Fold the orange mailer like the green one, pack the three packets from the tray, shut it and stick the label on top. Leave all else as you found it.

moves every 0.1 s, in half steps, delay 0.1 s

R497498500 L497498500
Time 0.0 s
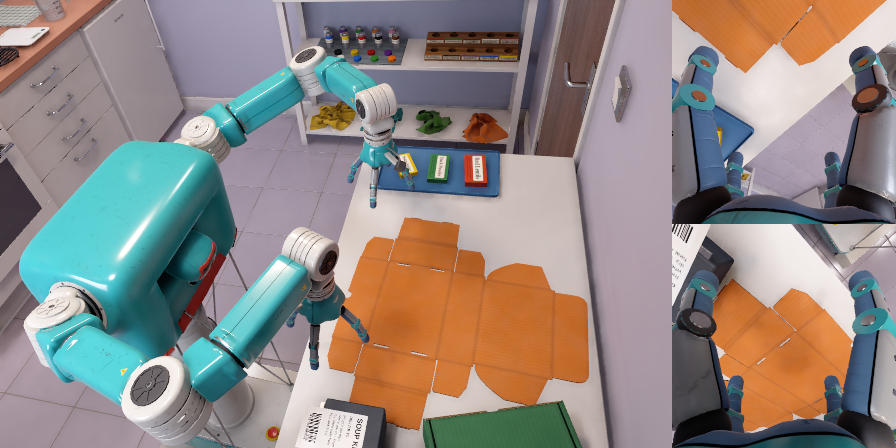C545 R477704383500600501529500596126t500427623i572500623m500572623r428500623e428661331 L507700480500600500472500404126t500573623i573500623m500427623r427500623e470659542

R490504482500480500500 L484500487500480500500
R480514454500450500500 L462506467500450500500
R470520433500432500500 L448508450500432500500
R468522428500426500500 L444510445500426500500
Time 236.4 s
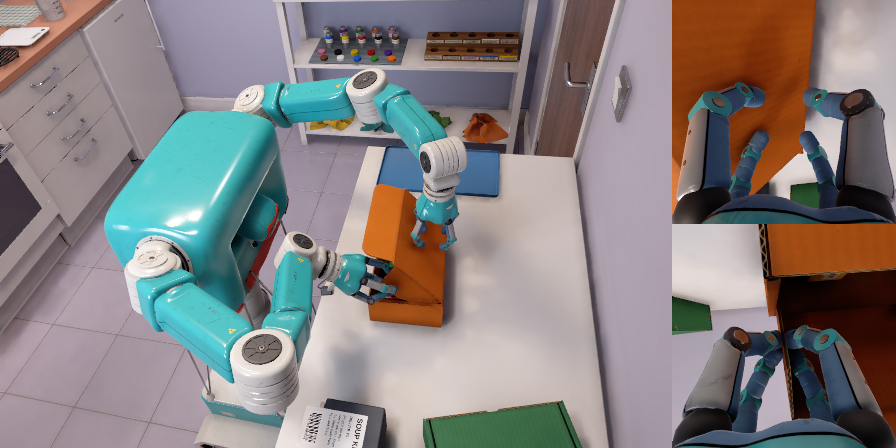C545 R508715414584554498544433560004t500491620i508500620m500509620r491500620e459669345 L533704439495600501583504556047t500531623i531500623m500470623r470500623e505657504

R502498499494500502500t500496500i503500500m500504500r496500500
R500496497493500501500t500487502i513500502m500513502r487500502
R496496498494498502500t500478502i522500502m500522502r482500502 Lm500499500
R492494499495500504500t500483502i518500502m500518502r484500502
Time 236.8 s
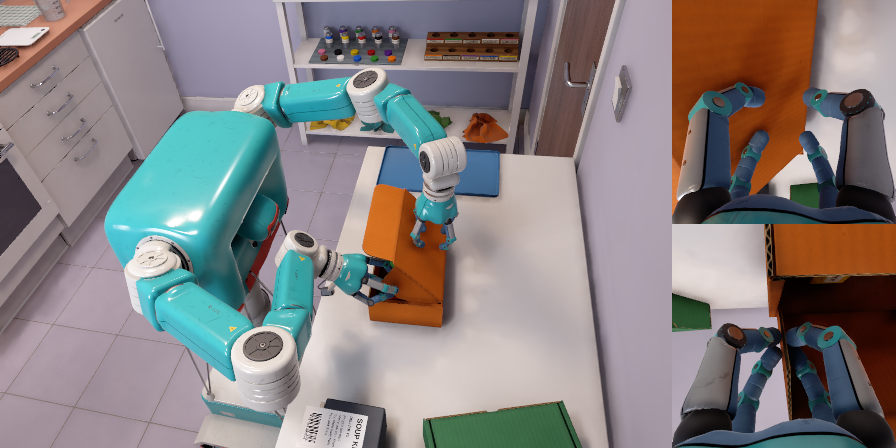C545 R508715413583555497544437564021t500483621i515500621m500516621r484500621e459667345 L533705439495600501582504556047t500531623i530500623m500470623r470500623e505657504

R473488505499504514500t500491501i511500501m500511501
R452484509504506523500m500503501r495500501 L497498500
R441484510507508528500e499468508
R441484508506510529500
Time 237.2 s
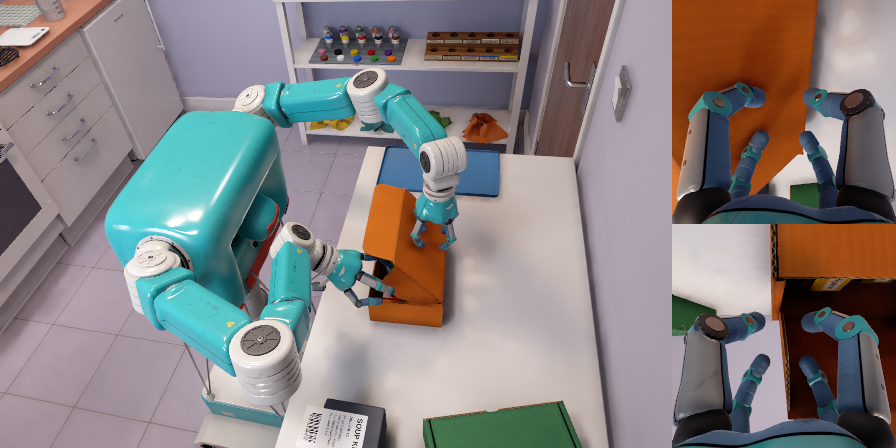C545 R501713414576565495553442562048t500469623i530500623m500530623r471500623e460662347 L533705439495600501583504556047t500531623i530500623m500470623r470500623e505657504

R458486491502506524500r499500500e488490489 Lm500498500
R478492471500500516500e478556461
R488496455496498511500e474602454
R492496450496496511500e465586459
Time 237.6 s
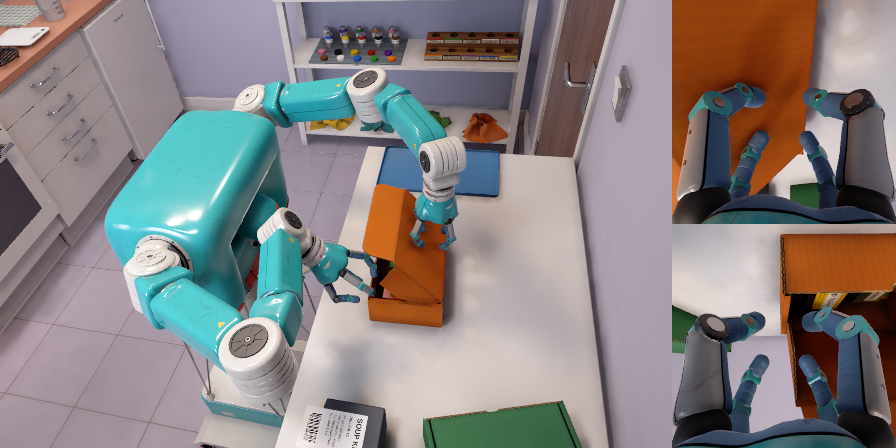C545 R494711412565575494563450559047t500469623i530500623m500530623r470500623e457665343 L533705439495600501583504556047t500531623i530500623m500470623r470500623e505657504

R490488454493492514500t500502500i498500500m500497500r502500500e461530465
R480474454485484520500t500506499i493500498m500492498r508500498 Lm500498501
R466454466480470529500t500502500i499500500m500499500r501500500
R455432496475454536500t500508497i489500496m500488496r511500496
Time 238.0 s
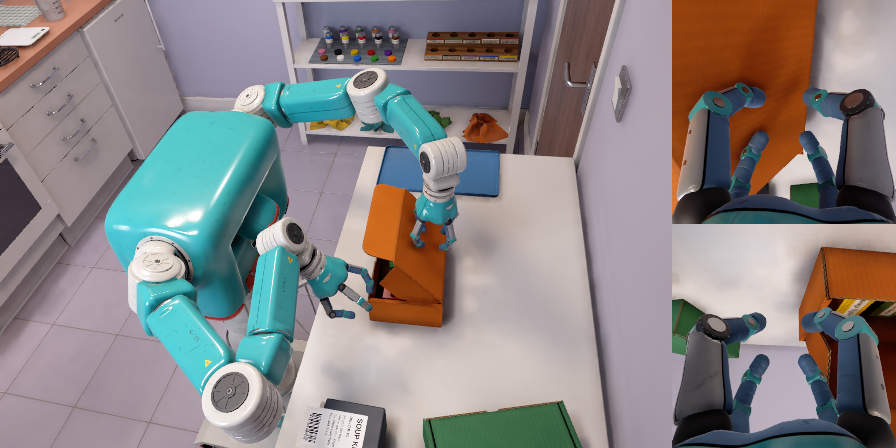C545 R490708400555584493563465569040t500473623i527500622m500526622r473500622e447670333 L533705439495600501583504556047t500531623i530500623m500470623r470500623e505657504

R451418525474442540500t500500501i501500501m500500501r499500501
R452418540475436542500t500504499i495500499m500495499r505500499e521418537 Lm500497501
R466430549478434539500t500509497i488500496m500487495r513500496e526420546
R489452571484430537500t500503500i498500501m500499501r502500501e544438565
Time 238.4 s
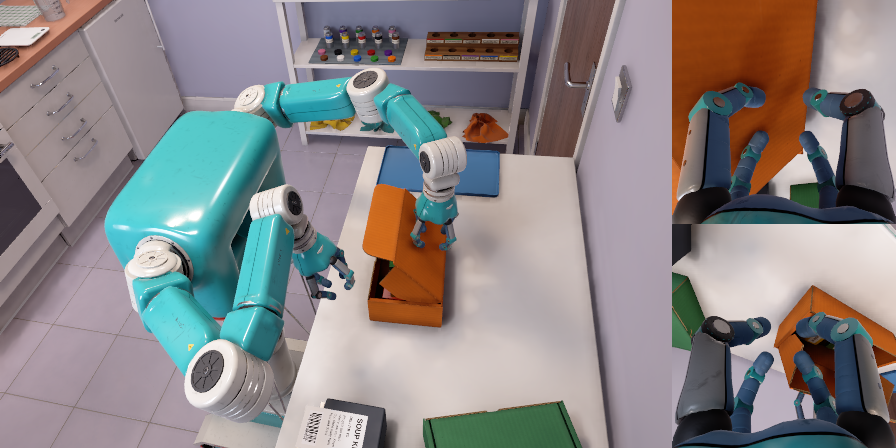C545 R480692405531595495532494594033t500476622i523500622m500522622r477500622e451654341 L533705439494600501582504556048t500531623i530500623m500470623r470500623e505657504

R512474589490428535500t500503499i496500499m500495499r504500499e562466581
R527486598493430532500t500496502i505500503m500506503r495500503e567482590
R531490599499434533500t500501502i500500502m500500502r501500502e561488595
R534494600504440533500t500501502e558500600
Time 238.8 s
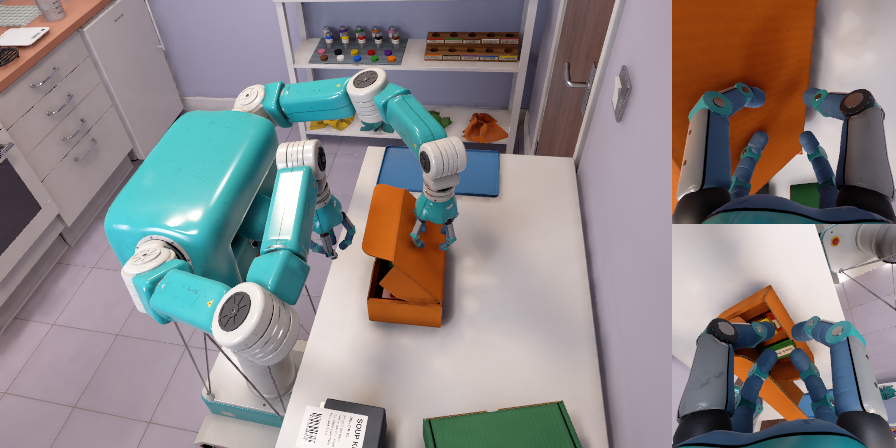C545 R483687424507600498481503598026t500479622i519500621m500518622r481500622e464648360 L533705439495600501582504556048t500531623i530500623m500469623r470500623e505657504

R534498594509446529500t500503501i498500501m500497501r503500501e549508592
R529500578509456524500i499500500m500499500r501500500e537510581
R519498554507470518500t500509496i487500494m500487494r513500494 Lm500499500
R509498526505486509500t500502499i498500499m500497499r503500499
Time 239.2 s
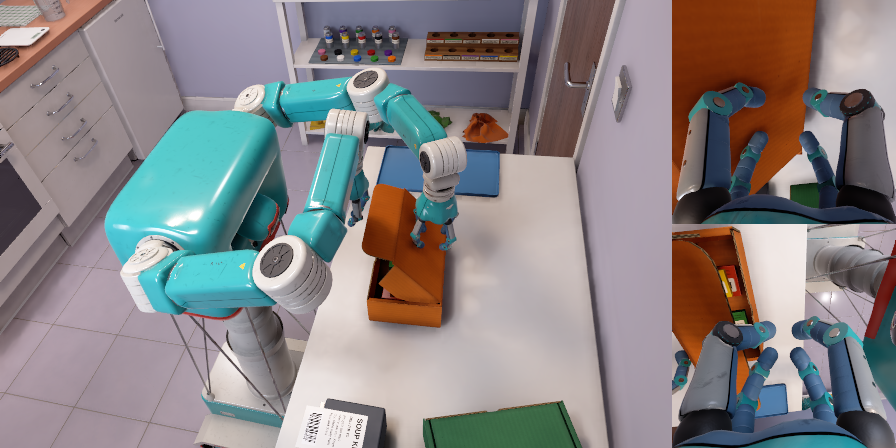C545 R489687443486599502447491584022t500482623i518500623m500517623r483500623e472650378 L533705439495600501582504556048t500531623i530500623m500469623r470500623e505657504

Rt500509495i487500493m500486493r514500493
Rt500498501i502500501m500502501r498500501
Rt500506498i492500497m500492496r508500496 Lm500499500
R498502501t500510495i486500492m500485491r515500491
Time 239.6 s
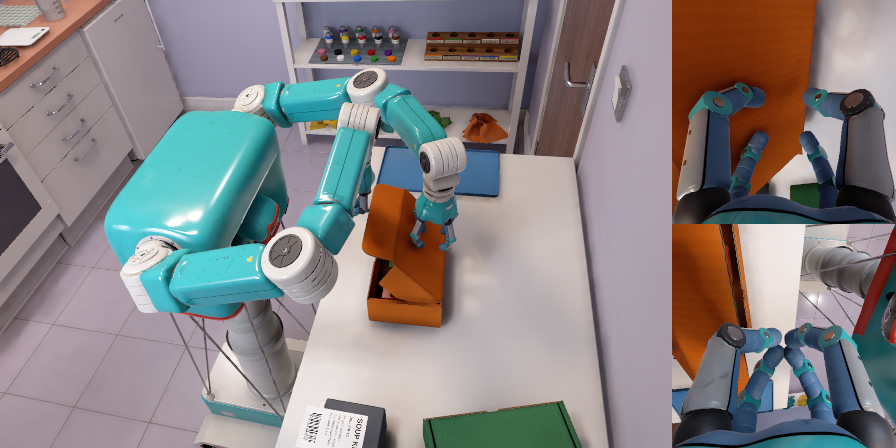C545 R490687445483599503445488582008t500488620i510500619m500509619r491500620e473650378 L533705439495600501583504556048t500531623i530500623m500469623r469500623e505657504

R501514502t500496503i506500504m500507504r493500504 L497498500
R503526500499500498500t500493504 L496498498
R502534499499502496500m500509504
R497536500498502491500 L496498498500502500500
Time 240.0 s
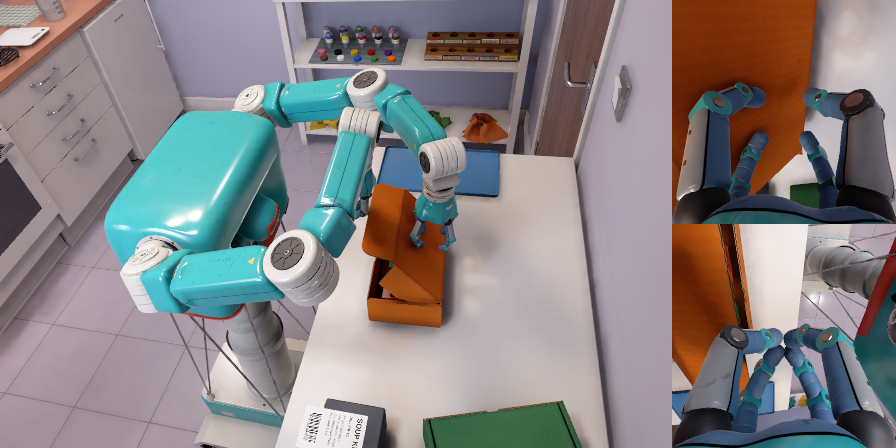C545 R491691445484599503445489583014t500486623i513500622m500513622r487500622e474653378 L533705439495600501583504556047t500531623i530500623m500470623r470500623e505657504

R496538501497500487500
R496540501496500483500r499500500 L497500500
R502542499496500480500 Lm500498501
R506540498497500481500r497500500 L496502501
